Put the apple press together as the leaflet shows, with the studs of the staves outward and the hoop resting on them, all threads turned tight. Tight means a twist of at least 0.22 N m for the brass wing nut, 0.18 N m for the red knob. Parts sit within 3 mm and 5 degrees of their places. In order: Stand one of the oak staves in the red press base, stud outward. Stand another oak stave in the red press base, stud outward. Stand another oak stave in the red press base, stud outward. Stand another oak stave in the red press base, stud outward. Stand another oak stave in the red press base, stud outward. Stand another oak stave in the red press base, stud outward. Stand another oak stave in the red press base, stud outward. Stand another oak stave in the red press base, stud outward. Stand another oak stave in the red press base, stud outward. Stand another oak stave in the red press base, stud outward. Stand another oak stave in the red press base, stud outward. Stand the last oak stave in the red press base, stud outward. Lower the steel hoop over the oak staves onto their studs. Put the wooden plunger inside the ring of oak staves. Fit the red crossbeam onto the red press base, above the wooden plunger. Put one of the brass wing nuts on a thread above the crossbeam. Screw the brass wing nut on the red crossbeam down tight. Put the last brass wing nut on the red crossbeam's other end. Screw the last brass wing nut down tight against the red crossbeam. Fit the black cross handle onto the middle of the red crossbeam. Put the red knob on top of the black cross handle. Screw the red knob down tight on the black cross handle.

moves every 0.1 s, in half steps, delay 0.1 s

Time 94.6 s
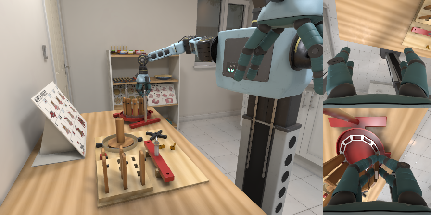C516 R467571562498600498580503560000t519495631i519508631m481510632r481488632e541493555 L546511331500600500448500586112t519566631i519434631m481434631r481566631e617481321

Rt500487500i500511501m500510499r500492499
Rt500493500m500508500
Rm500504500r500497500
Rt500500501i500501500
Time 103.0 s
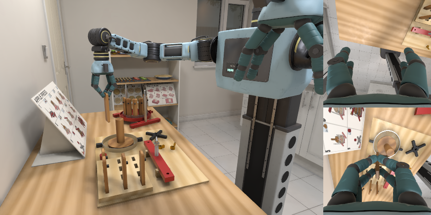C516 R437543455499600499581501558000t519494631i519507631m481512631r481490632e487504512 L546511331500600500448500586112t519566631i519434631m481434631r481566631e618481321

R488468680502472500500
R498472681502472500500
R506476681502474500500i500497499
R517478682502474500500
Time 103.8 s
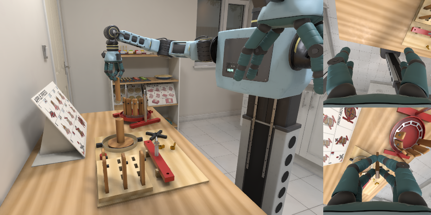C516 R436535511500600499561501579000t519494631i519507631m481512631r481490632e505499539 L546511331500600500448500586112t519566631i519434631m481434631r481566631e618481321

R558502673502476500500
R567510670502478500500e582488548
R573520665502480500500
R581538655502482500500
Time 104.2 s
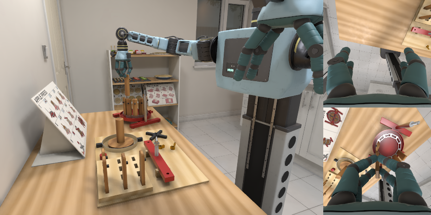C516 R444535539500600499551501586000t519494631i519508630m481512631r481490632e519496548 L546511331500600500448500586112t519566631i519434631m481434631r481566631e618481321

R581558641502482500500
R567594605502486500500
R545620566500490500500e538504512
R525624532e517510505
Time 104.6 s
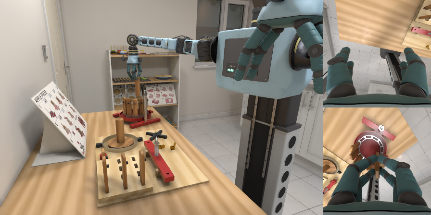C516 R456544562500600500542500591000t519494631i519508630m481512631r481490632e532495553 L546511331500600500448500586112t519566631i519434631m481434631r481566631e618481321

R512606514e502512502
R507570505e498508500
Re500504500
hold
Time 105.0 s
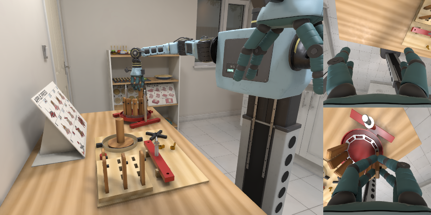C516 R458562566500600499540500592000t519494631i519508630m481512631r481490632e533496554 L546511331500600500448500586112t519566631i519434631m481434631r481566631e617481321

hold
hold
hold
hold
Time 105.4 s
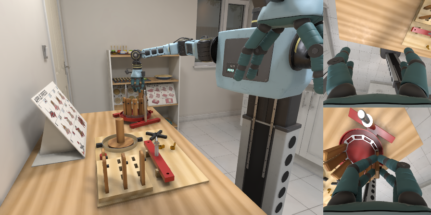C516 R459563566500600500540500592000t519494631i519508630m481512631r481490632e533497554 L546511331500600500448500586112t519566631i519434631m481434631r481566631e617481321

hold
R504496497
R505496495
hold
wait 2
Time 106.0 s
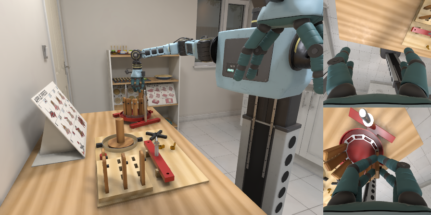C516 R459563565500600500540500592000t519494631i519508630m481512631r481490632e534496554 L546511331500600500448500586112t519566631i519434631m481434631r481566631e617481321

hold
R502500500
R500504500498498500500
R500506498
R500510498
R502510498i500496499
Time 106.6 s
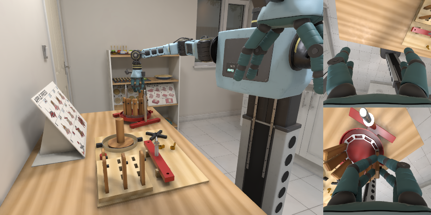C516 R459564565500600499539501592000t519494631i519508630m481512631r481490632e533497554 L546511331500600500448500586112t519566631i519434631m481434631r481566631e617481321

R502512500
R502512500
R504512499
R504512499
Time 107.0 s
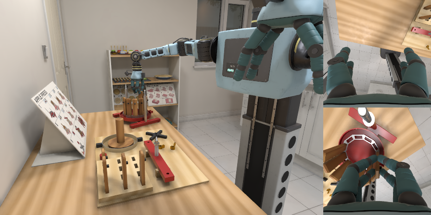C516 R458566565500600499539501592000t519494631i519507631m481512631r481490632e533497554 L546511331500600500448500586112t519566631i519434631m481434631r481566631e617481321

R504512499
R502512500
R502512500
R502512500
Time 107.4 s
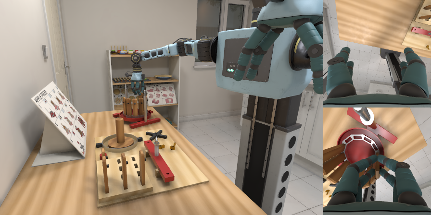C516 R458568565500600499539501592000t519494631i519507631m481512631r481490632e532497554 L546511331500600500448500586112t519566631i519434631m481434631r481566631e617481321

R502512500
R502510500
hold
hold
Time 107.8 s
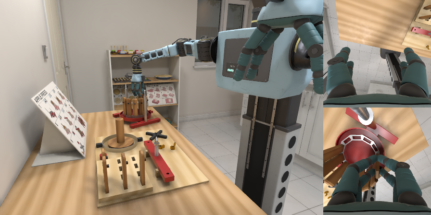C516 R458570565500600499539501592000t519494631i519507631m481512631r481490632e532497554 L546511331500600500448500586112t519566631i519434631m481434631r481566631e617481321

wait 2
Rt500500499i500498499m500495498r500505498
Rt500494500i500504500m500500499r500499499
R504500499t500487501i500511501m500506500r500493500
Rt500486501i500513501m500508500r500491500
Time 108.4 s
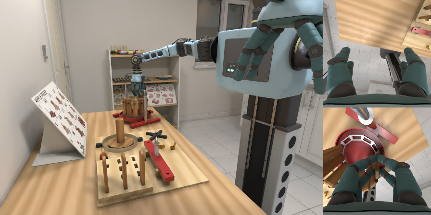C516 R458571565500600499539501592000t519493630i519508631m481512631r481489631e532497554 L546511331500600500448500586112t519566631i519434631m481434631r481566631e617481321

Rm500508500r500491500
Rt500496500m500505500r500495500
Ri500502500m500502500
hold
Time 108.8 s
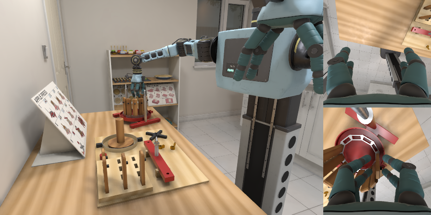C516 R459571565500600499539501592024t519479631i519520632m481520631r481480631e532497554 L546511331500600500448500586112t519566631i519434631m481434631r481566631e617481321

hold
R502496500
hold
hold
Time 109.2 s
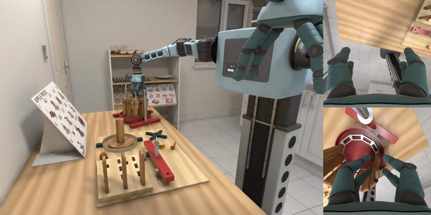C516 R459571565500600499539501592025t519479631i519520632m481520631r481480631e532497554 L546511331500600500448500586112t519566631i519434631m481434631r481566631e617481321

R502480498
R501452496500502500500
R501428469500504500500
R500418425500510500500e515494504
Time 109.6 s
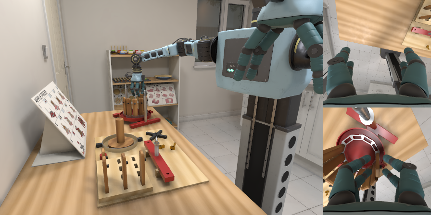C516 R458568565500600499539501592025t519479631i519520632m481520631r481480631e532497554 L546511331500600500448500586112t519566631i519434631m481434631r481566631e617481321

R499426381500514500500e511498502
R496444349500518500500
R496460333500520500500
R495474327500522498500
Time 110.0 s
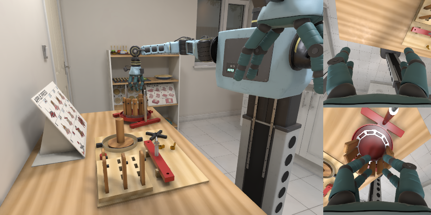C516 R458557550499600499545501589025t519479631i519520632m481520631r481480631e534496554 L546511331500600500448500586112t519566631i519434631m481434631r481566631e617481321

R496482322498522498500
R496486320498524498500
R498490320498526500500
R498494320498526500500
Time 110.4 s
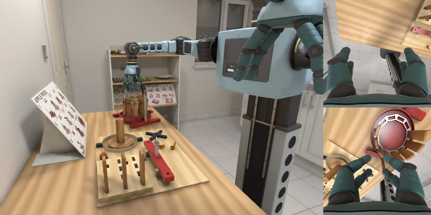C516 R456553523500600500555500583025t519479631i519520632m481520631r481480631e528496552 L546511331500600500448500586112t519566631i519434631m481434631r481566631e617481321

R498496320498526500500
R496498320498528500500
R496500320498528500500
R496502320498528500500e393524414
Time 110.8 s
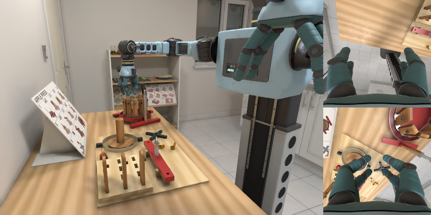C516 R455553495500600500567500574025t519479631i519520632m481520631r481480631e514499545 L546511331500600500448500586112t519566631i519434631m481434631r481566631e618481321

R496504322498528500500e397518399
R496504322500528500500
R496506322500528500500
R496508322500528500500
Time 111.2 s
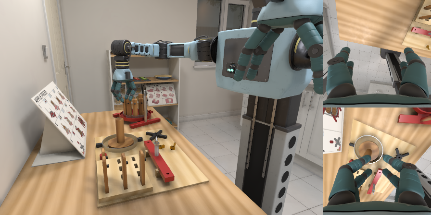C516 R454554467500600500578500563025t519479631i519520632m481520631r481480631e497502531 L546511331500600500448500586112t519566631i519434631m481434631r481566631e618481321

R496510322498526502500
R496512322498526502500
R496514324498524502500
R496518324498524502500
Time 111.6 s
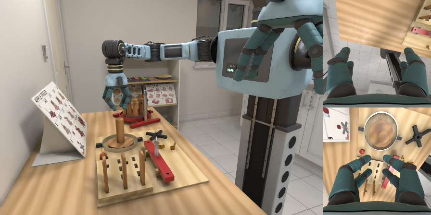C516 R453555439501600501586499551025t519479631i519520632m481520631r481480631e485505508 L546511331500600500448500586112t519566631i519434631m481434631r481566631e618481321

R496520324498522502500
R496524324498522502500
R496534337498518502500
R496546359498516502500
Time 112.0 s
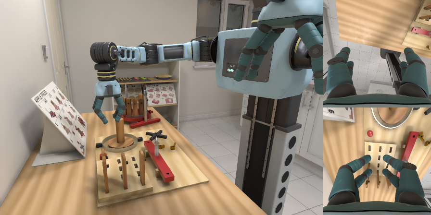C516 R452558411501600501592499540025t519479631i519520632m481520631r481480631e483506481 L546511331500600500448500586112t519566631i519434631m481434631r481566631e618481321

R498546397
R498532439499506504500
hold
hold
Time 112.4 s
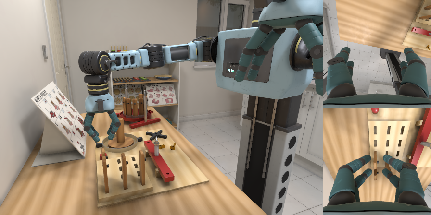C516 R452565392501600501594498533025t519479631i519520632m481520631r481480631e489508458 L546511330500600500448500586112t519566631i519434631m481434631r481566631e618481321

hold
hold
hold
hold
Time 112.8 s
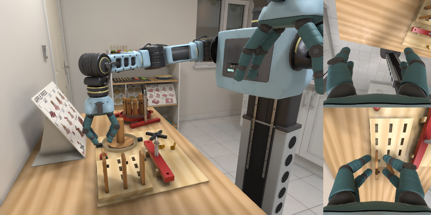C516 R451566391500600501594500533025t519479631i519520632m481520631r481480631e490508457 L546511331500600500448500586112t519566631i519434631m481434631r481566631e618481321

hold
R501500506
hold
R501500506
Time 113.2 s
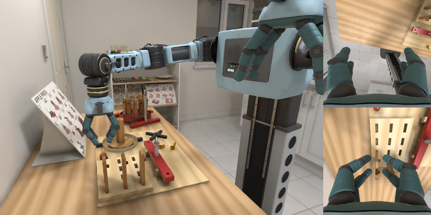C516 R451566391500600501594500533025t519479631i519520632m481520631r481480631e490508457 L546511331500600500448500586112t519566631i519434631m481434631r481566631e618481321

hold
hold
R501524504498502500500
R501546504
R499558504
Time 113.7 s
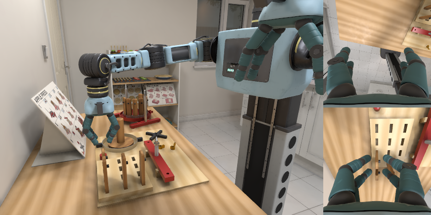C516 R451566391500600500594500533025t519479631i519520632m481520631r481480631e489508458 L546511331500600500448500586112t519566631i519434631m481434631r481566631e618481321

R501552504t500506500i500494500m500495500r500506500
R501534504
Rt500506500i500494500m500495500r500506500
Rt500506500i500494500m500495500r500506500
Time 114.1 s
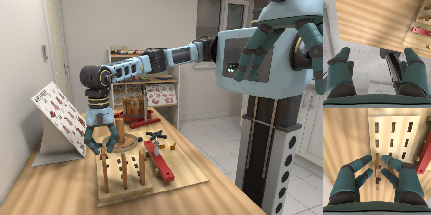C516 R451575391500600500595500532017t519483631i519517632m481517631r481483631e490512457 L546511331500600500448500586112t519566631i519434631m481434631r481566631e618481321

Rt500506500i500494500m500495500r500506500
Rt500506500i500494500m500495500r500506500
Rt500506500i500494500m500495500r500506500
Rt500506500i500494500m500499500r500501500
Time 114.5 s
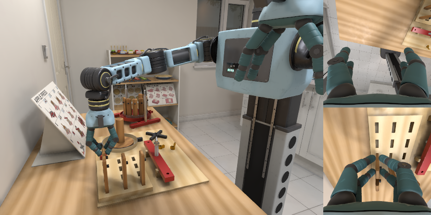C516 R451575391500600500595500532006t519490631i519511632m481513631r481489632e490512457 L546511331500600500448500586112t519566631i519434631m481434631r481566631e618481321

Rt500504498i500493497m500492497r500509496
Rt500509494i500484491m500482491r500518490
Rt500503497i500493495m500490496r500510495
R503494504t500500499i500498498m500495498r500505498
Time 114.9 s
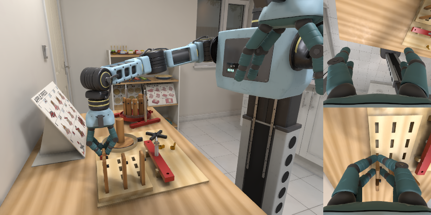C516 R451576391500600500595500532000t519494631i519506631m481512632r481491632e490512457 L546511331500600500448500586112t519566631i519434631m481434631r481566631e618481321

R503484504m500495498
R501458504500498500500i500498499
R501426508i500497499
R500392528500490500500
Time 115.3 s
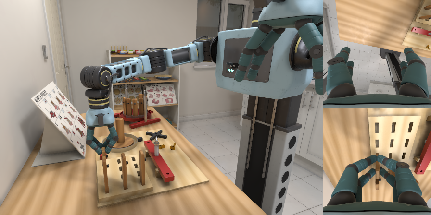C516 R451574391500600500595500532000t519493630i519507630m481512631r481490632e490511457 L546511331500600500448500586112t519566631i519434631m481434631r481566631e618481321

R502370552500484500500
R502366589500478498500
R500374617500474498500
R500392642502470498500
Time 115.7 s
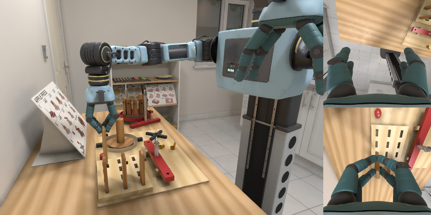C516 R451556397499600499592501539000t519493630i519506630m481512631r481490632e486504466 L546511330500600500448500586112t519566631i519434631m481434631r481566631e618481321

R500408656502468498500
R502424666502466498500
R501436672502464498500
R502446676502464498500
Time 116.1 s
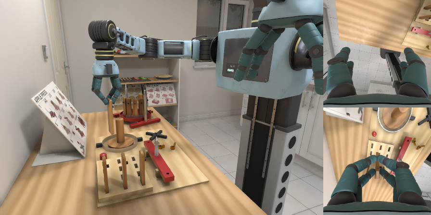C516 R450540419499600499585501553000t519493630i519506630m481512631r481490632e482499489 L546511331500600500448500586112t519566631i519434631m481434631r481566631e618481321

R500454678502462498500
R502464680502460498500
R502470680504460497500
R502476680504458499500
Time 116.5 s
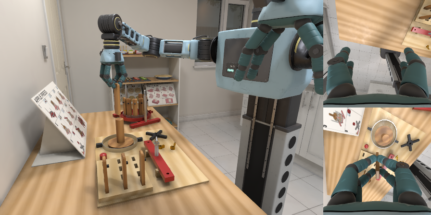C516 R450532447499600499572502569000t519493630i519506630m481512631r481490632e486498512 L546511331500600500448500586112t519566631i519434631m481434631r481566631e618481321

R502480680502458500500
R501486682502458500500
R501492682502458498500
R503498682502458498500
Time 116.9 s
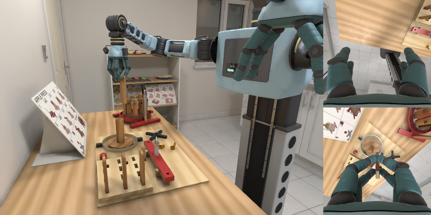C516 R450529474499600499555501584000t519493630i519506630m481512631r481490632e497498531 L546511331500600500448500586112t519566631i519434631m481434631r481566631e618481321

R503502682502460500500
R503508682502460500500
R503514682502460500500
R502522680502462500500
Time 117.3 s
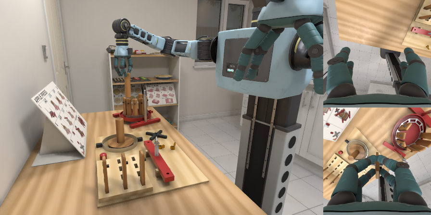C516 R450529503500600499535501594000t519493630i519506630m481512631r481490632e511498543 L546511331500600500448500586112t519566631i519434631m481434631r481566631e618481321

R502530678502462500500e560502535
R502540676502464502500e553506528
R503550674502466502500
R502566668502466502500
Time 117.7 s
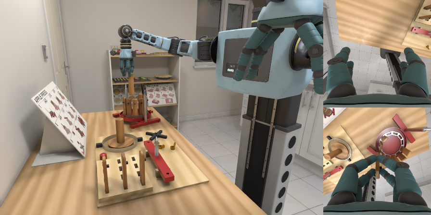C516 R449533530500600499515501599000t519493630i519506630m481512631r481490632e521498549 L546511331500600500448500586112t519566631i519434631m481434631r481566631e618481321

R503580658502468502500
R504602637502472502500
R503618611502474502500
R504616576504482501500
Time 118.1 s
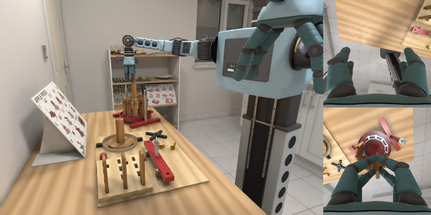C516 R449545555501600498497502600000t519493630i519506630m481512631r481490632e525498551 L546511331500600500448500586112t519566631i519434631m481434631r481566631e618481321

R505600544504488501500
R505566519
R503534506502496502500
hold
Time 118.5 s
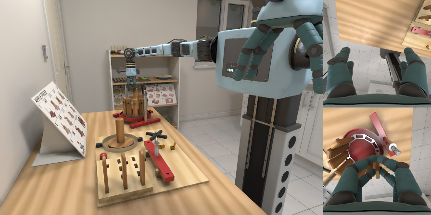C516 R449562565501600499489501599000t519493630i519506630m481512631r481490632e524499551 L546511331500600500448500586112t519566631i519434631m481434631r481566631e618481321

hold
hold
hold
hold
hold
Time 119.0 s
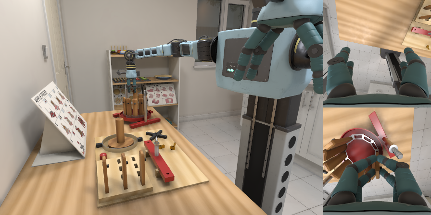C516 R449564565500600500488500599000t519493630i519506630m481512631r481490632e524499551 L546511331500600500448500586112t519566631i519434631m481434631r481566631e618481321

R504498497
R506496497
hold
R504496497
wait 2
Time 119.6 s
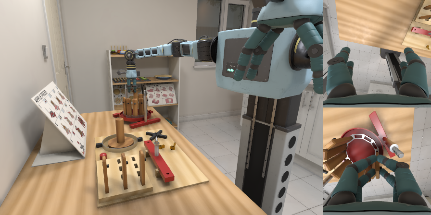C516 R449564564500600500488500599000t519493630i519506630m481512631r481490632e524499551 L546511331500600500448500586112t519566631i519434631m481434631r481566631e618481321

R502500498
R499502496
R499504494
R499506496
R500508498500500502500
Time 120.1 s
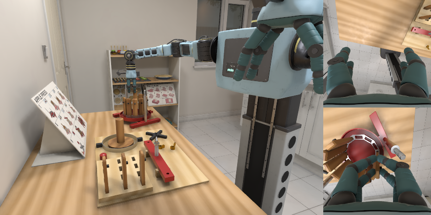C516 R449564564501600500488500599000t519493630i519506630m481512631r481490632e524499551 L546511331500600500448500586112t519566631i519434631m481434631r481566631e618481321

R502510500
R502512500
R504512499
R502512500
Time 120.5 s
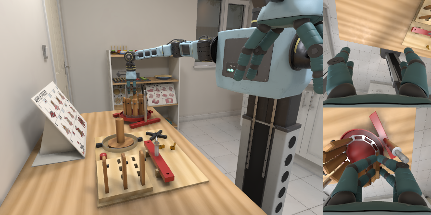C516 R449566564500600500488500599000t519493630i519506630m481512631r481490632e524499551 L546511331500600500448500586112t519566631i519434631m481434631r481566631e618481321

R502512500
R502512500
R504512497
R504512497
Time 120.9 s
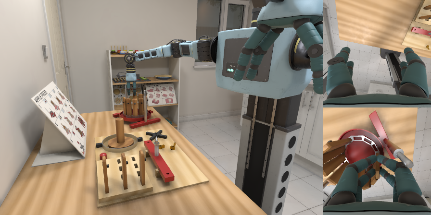C516 R449569564500600500488500599000t519493630i519506630m481512631r481490632e523499551 L546511331500600500448500586112t519566631i519434631m481434631r481566631e618481321

R502512500
R502510500
hold
hold
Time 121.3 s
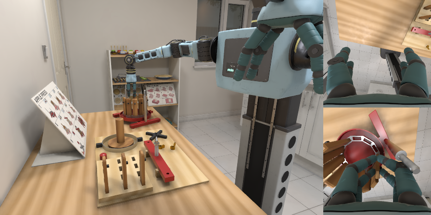C516 R449570564500600500488500599000t519493630i519506630m481512631r481490632e523499550 L546511331500600500448500586112t519566631i519434631m481434631r481566631e618481321

hold
Rt500501500i500499499m500495498r500505498
Rt500496501i500504500m500500499r500500499
Rt500490501i500511501m500506500r500493500
Rt500488501i500513501m500508500r500490500
Rr500491500
